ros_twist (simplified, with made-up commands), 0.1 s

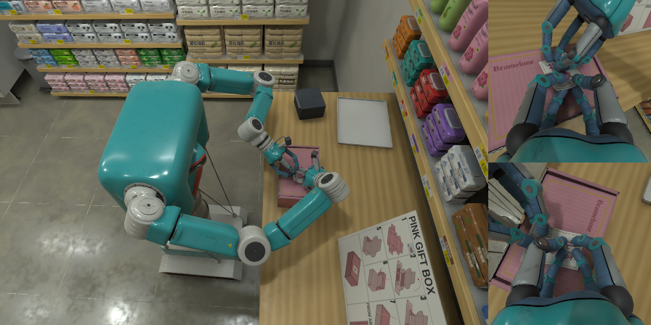R 517 -2 958, -24 64 -73, 85 -23 -48, 14, tips 0 -14 123, 14 0 123, 0 14 123, -15 0 123. L 461 -1 971, 73 -39 -57, 17 -70 69, 14, tips 0 14 123, 15 0 123, 0 -14 123, -14 0 123. Base. Camera 381 -563 1891, -9 54 -84, 99 9 -5

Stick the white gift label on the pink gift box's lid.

right_twist: {linear: {x: 0.000, y: 0.000, z: 0.000}, angular: {x: 0.00, y: 0.00, z: 0.00}}
right_gripper: {position: 0.036}
right_thumb: {thumb_x: 0.000, thumb_y: 0.000, thumb_z: 0.000}
right_index: {index_x: 0.000, index_y: 0.000, index_z: 0.000}
right_middle: {middle_x: 0.000, middle_y: 0.000, middle_z: 0.000}
right_ring: {ring_x: 0.000, ring_y: 0.000, ring_z: 0.000}
left_twist: {linear: {x: 0.000, y: 0.000, z: 0.000}, angular: {x: 0.00, y: 0.00, z: 0.00}}
left_gripper: {position: 0.006}
left_thumb: {thumb_x: 0.000, thumb_y: -0.014, thumb_z: 0.000}
left_index: {index_x: -0.013, index_y: 0.000, index_z: 0.001}
left_middle: {middle_x: 0.000, middle_y: 0.024, middle_z: 0.003}
left_ring: {ring_x: 0.023, ring_y: 0.000, ring_z: 0.003}
cmd_vel: {linear: {x: 0.000, y: 0.000}, angular: {z: 0.00}}
